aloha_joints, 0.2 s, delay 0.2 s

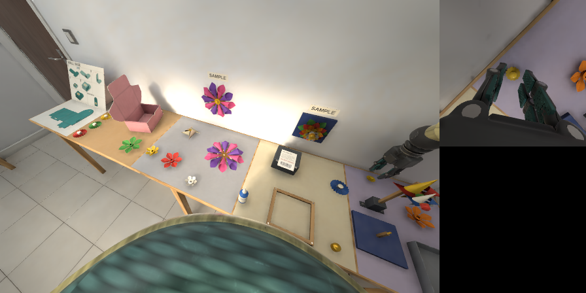R joints 138 32 -17 96 -25 -32 56, 679 -633 850, 3 -8 -100, -94 -35 0, 36. Torso joints 603. Base. Camera 127 18 1449, 65 16 -75, 25 -97 0
[2.412, 0.554, -0.296, 1.680, -0.436, -0.563, 0.978, 0.32, 0.603, 0.000, 0.000, 0.000]

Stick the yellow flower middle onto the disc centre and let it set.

[2.396, 0.554, -0.294, 1.685, -0.434, -0.544, 0.980, 0.32, 0.603, 0.000, 0.000, 0.000]
